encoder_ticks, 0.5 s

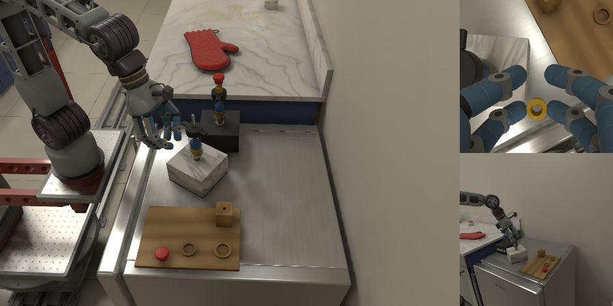R joints 29 -10 115 1 53 87, 700 -206 191, 34 -17 -92, -45 -89 0, 14, tips 19 -15 146, 18 15 147, -18 16 147, -18 -17 147. Torso joints 222. Base. Camera 872 -805 746, -3 71 -70, 100 4 0
2376,1929,3353,2057,2654,3042,14,19,-15,146,18,15,147,-18,16,147,-18,-17,147,222,0,0,2048

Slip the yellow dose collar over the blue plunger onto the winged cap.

2287,1966,3205,2055,2762,3048,15,19,-15,146,18,15,147,-18,14,146,-18,-13,146,222,0,0,2048
